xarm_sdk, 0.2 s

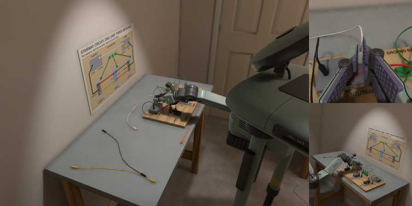R 811 11 76, 84 32 -44, 35 -94 0, 7. Base. Camera -180 715 823, 69 -48 -54, -58 -81 -2
arm.set_servo_cartesian([810.5, 10.9, 76.4, 179.4, -64.0, 21.2])
arm.set_gripper_position(52)
base.move(0.0, 0.0, 0.0)

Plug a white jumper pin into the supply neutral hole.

arm.set_servo_cartesian([811.5, 11.2, 66.4, 180.1, -62.5, 20.5])
arm.set_gripper_position(0)
